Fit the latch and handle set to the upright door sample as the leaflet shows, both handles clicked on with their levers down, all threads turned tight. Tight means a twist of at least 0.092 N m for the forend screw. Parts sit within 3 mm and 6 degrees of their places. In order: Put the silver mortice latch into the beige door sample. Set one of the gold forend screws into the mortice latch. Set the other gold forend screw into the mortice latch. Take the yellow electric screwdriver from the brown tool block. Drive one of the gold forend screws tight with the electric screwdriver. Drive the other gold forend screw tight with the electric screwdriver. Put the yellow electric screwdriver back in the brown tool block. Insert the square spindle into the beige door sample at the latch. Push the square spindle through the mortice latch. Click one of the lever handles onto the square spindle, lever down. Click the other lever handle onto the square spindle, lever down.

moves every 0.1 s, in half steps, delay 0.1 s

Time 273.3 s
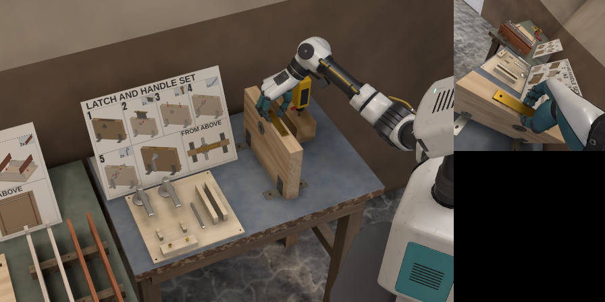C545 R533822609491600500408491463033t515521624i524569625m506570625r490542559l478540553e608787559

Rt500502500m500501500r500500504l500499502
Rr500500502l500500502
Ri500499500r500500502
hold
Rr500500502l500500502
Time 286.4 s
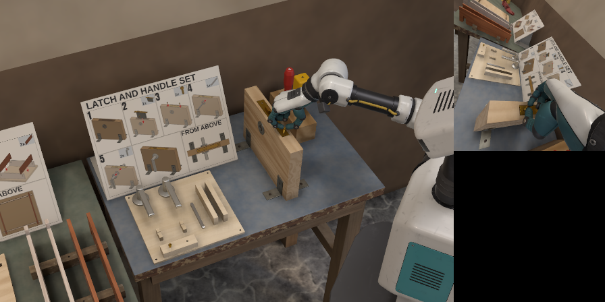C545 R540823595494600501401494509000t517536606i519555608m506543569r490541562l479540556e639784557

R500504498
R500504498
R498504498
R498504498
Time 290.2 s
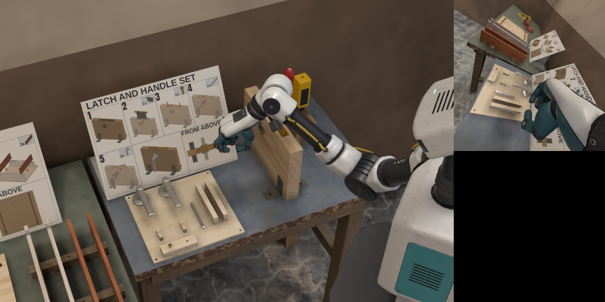C545 R500823568496600499402495483007t517531607i518563608m507543574r490541566l478539560e582807530

R417514440502484500500
R421518438502486500500
R427528435500486500500
R437542435500488502500
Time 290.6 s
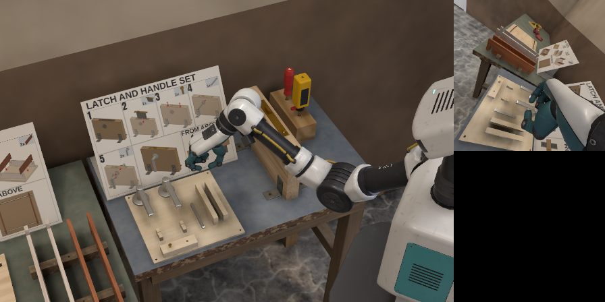C545 R482828555497600498404496472007t517531607i518563608m507543574r490541566l478539560e566802519

R447554436500490502500
R455562435502492502500
R459566435502494504500
R461570435500494504500
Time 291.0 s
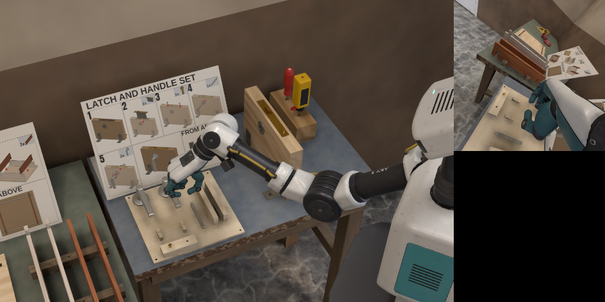C545 R470841541496600498407496465007t517531607i518563608m507543574r490541566l478539560e560801509

R461568437500494502500
R468560448502494502500
R477552460502496502500
R488542475500498502500
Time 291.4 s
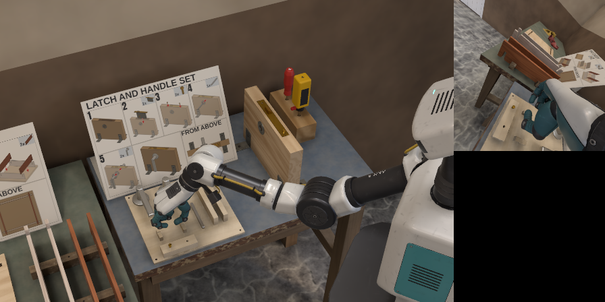C545 R463856529495600498408495460007t517531607i518563608m507543574r490541566l478539560e554797505

R497528490
R502514498
hold
hold
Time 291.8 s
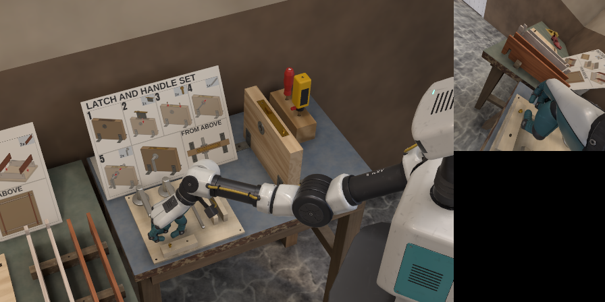C545 R462862527495600498409494460007t517531607i518563608m507543574r490541566l478539560e553796505

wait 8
R502496498
hold
hold
R504514494
R505532492500498500500
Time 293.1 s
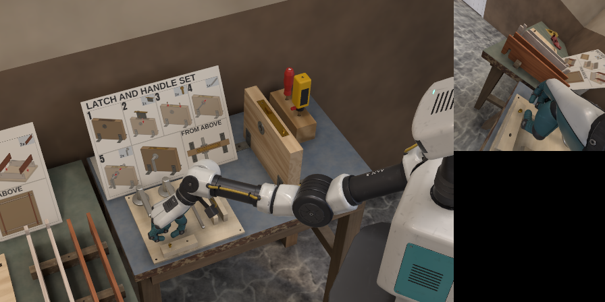C545 R462862527494600498409494460007t517531607i518563608m507543574r490541566l478539560e553796505

R504532494
R502520498
R502508498
R502500498
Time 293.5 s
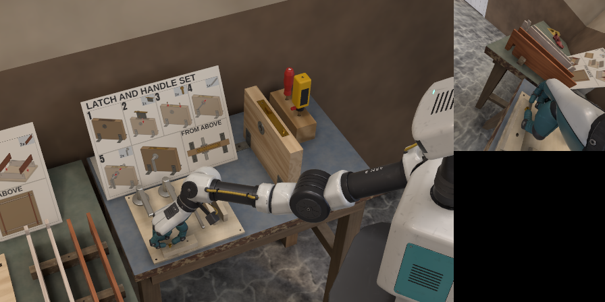C545 R462869526495600497409494459007t517531607i518563608m507543574r490541566l478539560e552793507

hold
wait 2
Rt500505500i500495500
hold
Ri501495500
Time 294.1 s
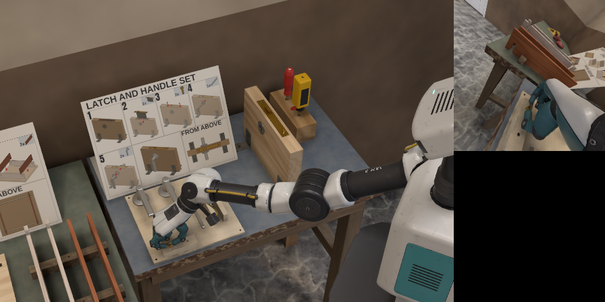C545 R462869526494600497409494459003t517534607i518560608m507543574r490541566l478539560e552793507

Ri501495500
Ri501495500
Rt500499500i500499500
Rt501499499i500499499m500500499r500500499l501500499
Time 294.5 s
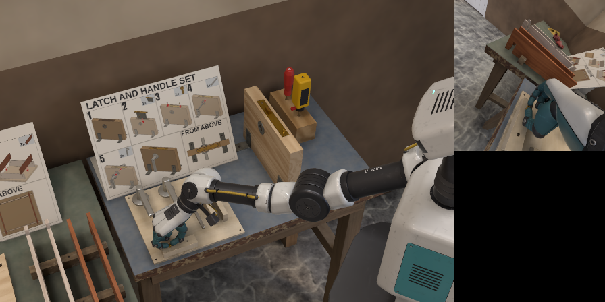C545 R462869526494600497409494459000t517536607i519555609m507543574r490541566l478539560e552793507

Rm500500497r500500497l501500498
Rt500502499i500497499l501500497
Rm500500497r500500497
Rl500501498
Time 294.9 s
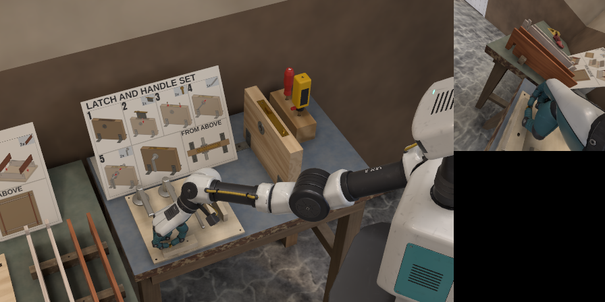C545 R462869526494600497409494459000t518535606i519555608m507543572r490540564l479539557e552793507

Rm500500498
hold
R502494498r500501499
R502476498
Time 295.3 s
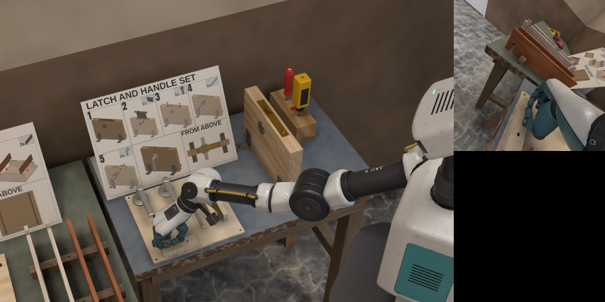C545 R462869526495600497409494459000t517535606i519554608m507543569r490541562l479540556e552793507

R502456500
R513444519500504500500
R527438542500510500500
R537436561500514498500
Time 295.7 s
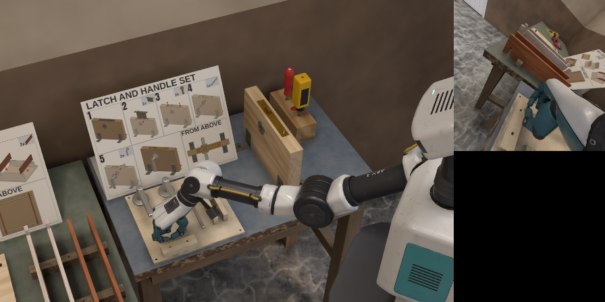C545 R464860530494600498408494461000t517535606i519554608m507543569r491541562l479540556e557800506

R542436573498516498500
R544436579498518498500
R546436579500518498500
R546436579500516498500
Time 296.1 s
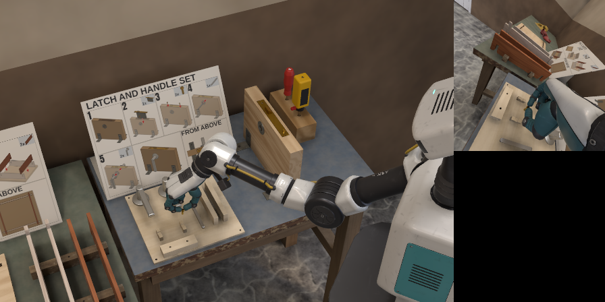C545 R473846546495600498404494473000t517535606i519554608m507543569r491541562l479540556e564804513

R544436579498516498500
R544436577498518498500
R544434577498518498500
R546434579500518498500
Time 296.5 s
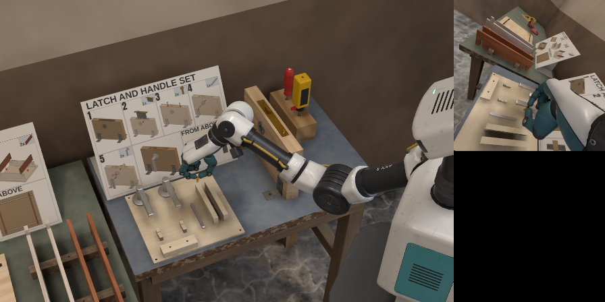C545 R483833564496600497401495486000t517535606i519554608m507543569r491541562l479540556e570803525

R546436579500516498500
R546436577498516498500
R544436577498518498500
R544434579500518498500
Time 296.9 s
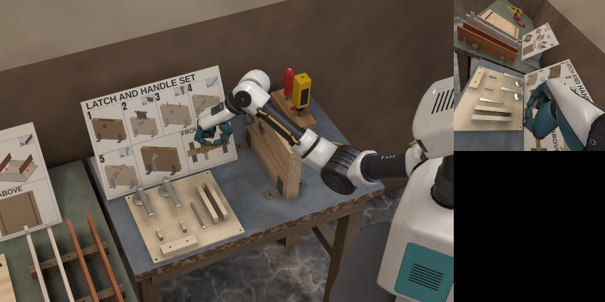C545 R493820581496600497400496499000t517535606i519554608m507543569r491541562l479540556e576797538

R548440579500518498500
R554450580500522498500
R562466581502528500500
R568490579504532500500
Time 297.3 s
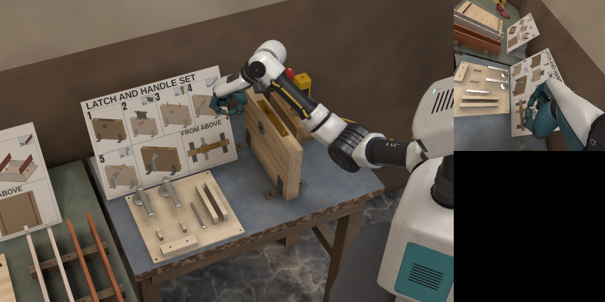C545 R504808600497600497401498515000t517535606i519554608m507543569r491541562l479540556e582791548

R574510577504536502500
R576518574504536502500
R576522572504536502500
R571522567504534502500
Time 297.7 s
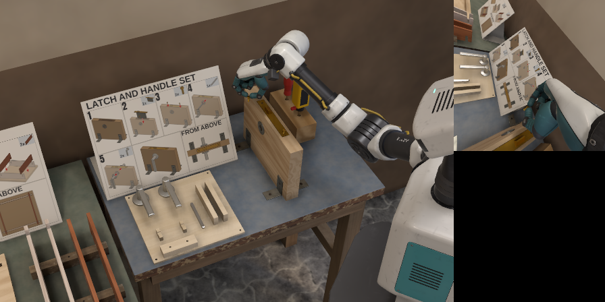C545 R520811617496600500409496540000t517535606i519554608m507543569r491541562l479540556e597791554

R563522557506530502500
R543522539504522502500
R524522520502512500500
R510512505
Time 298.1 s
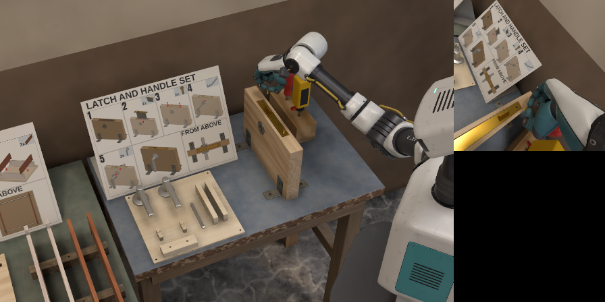C545 R531817629495600503418494557000t517535606i519554608m507543569r491541562l479540556e604791556

R502502498502502500500
hold
hold
hold
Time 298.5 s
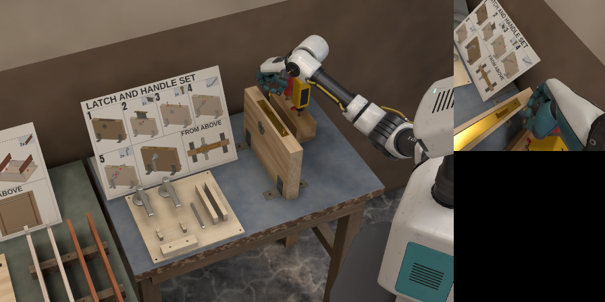C545 R532818629495600504419494558000t517535606i519554608m507543569r491541562l479540556e605792555

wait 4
R489500491
R479504486
R475508484
R479508488
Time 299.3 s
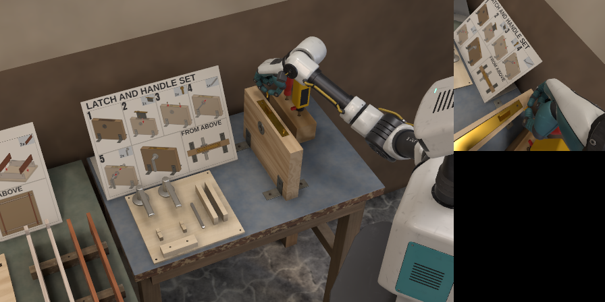C545 R529820628495600504419494558000t517535606i519554608m507543569r491541562l479540556e601793554

R489508491
R498508494
hold
hold
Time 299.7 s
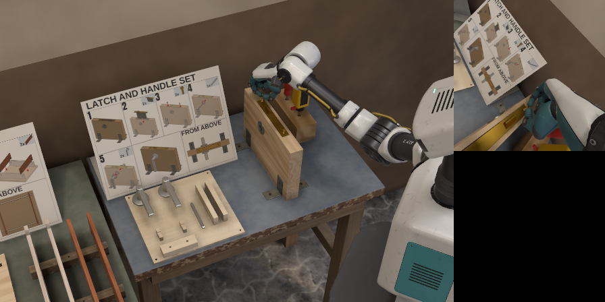C545 R526822627495600504419494558000t517535606i519554608m507543569r491541562l479540556e600794552

R502496498
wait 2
R500498496
R500502498
R500504498
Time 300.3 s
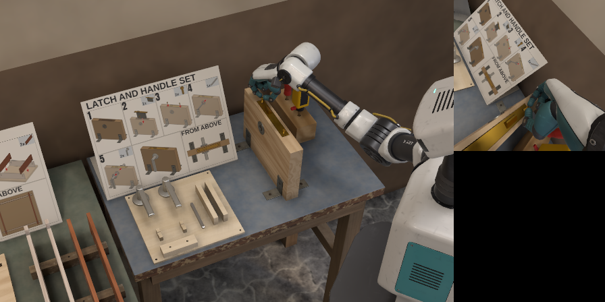C545 R526823627495600504419494558000t517535606i519554608m507543569r491541562l479540556e600794552

R502504498
R502504496
R502504496
R500502498
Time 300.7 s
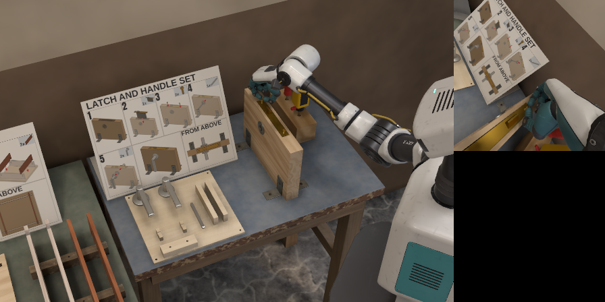C545 R526825627495600504419494558000t517535606i519554608m507543569r491541562l479540556e600795552

R502496496i500497498
R502492496
hold
hold
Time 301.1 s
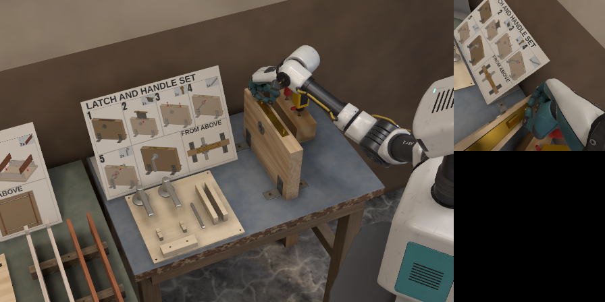C545 R526825627495600504419494558000t517536606i519555609m507543569r491541562l479540556e599795552

Rt500502499
hold
Ri500497499
Rt500501500i500499500
Rt500499500i500501500
Rt500497500i500503499
Rt500494501i499505499
Rt500496500i499507500m500500502r500500502l500500501
Rl500500502
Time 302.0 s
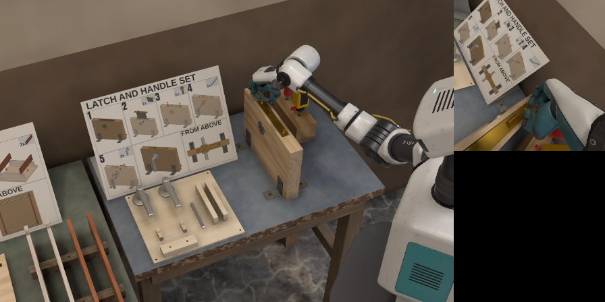C545 R526825627495600504419494558005t517531607i518560608m507543570r491541562l479540556e599795552

Rm500500502
Rm500500502r499500502
Rm500500502l500499501
Rm499500502
Ri500500499r500499501l500499501
hold
Rr500499501
R502480498
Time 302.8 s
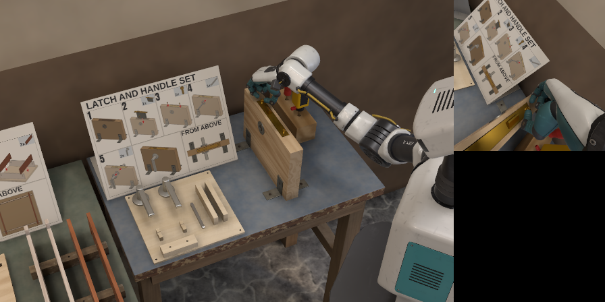C545 R526825627495600504419494558007t517531606i518563608m506543574r490540566l478539559e599795552

R502462498
R515448509500506500500
R534446519498514498500
R555452534498524498500
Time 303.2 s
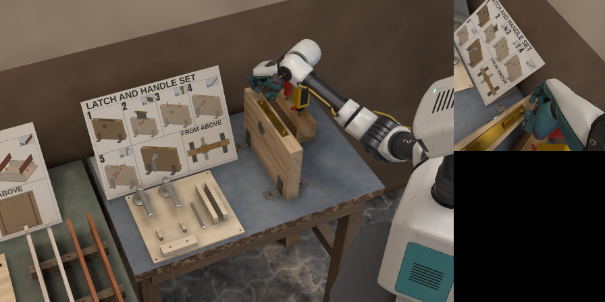C545 R528817628496600504421494561007t517531606i518563608m506543574r490540566l478539559e601792555

R570462545498530498500
R576468550496532498500
R572472547496532498500
R565476543498532498500
